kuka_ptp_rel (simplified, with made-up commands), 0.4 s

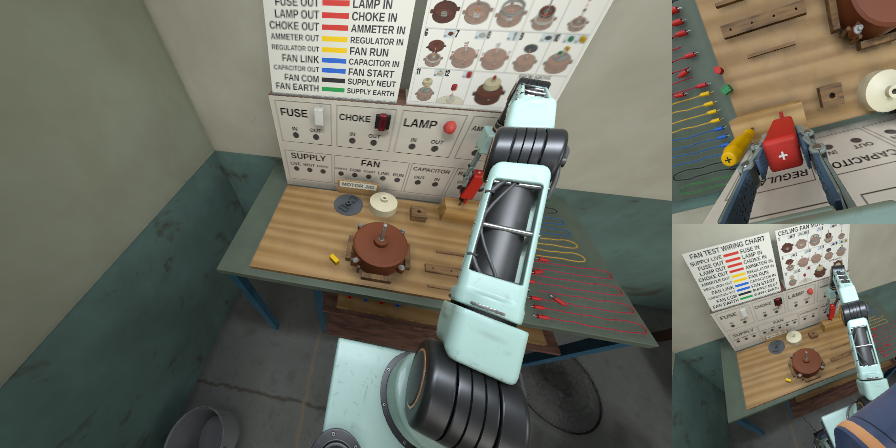R joints 13 62 -15 38 13 81 -22, 680 -208 206, -1 -1 -100, -1 100 -1, 41. Torso joints 451. Base. Camera -6 149 722, 61 12 -78, 19 -98 0

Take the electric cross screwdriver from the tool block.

PTP_REL {A1 0.35, A2 -0.54, A3 0.04, A4 -3.13, A5 -0.21, A6 3.55, A7 0.35}
GRIP(31.4)
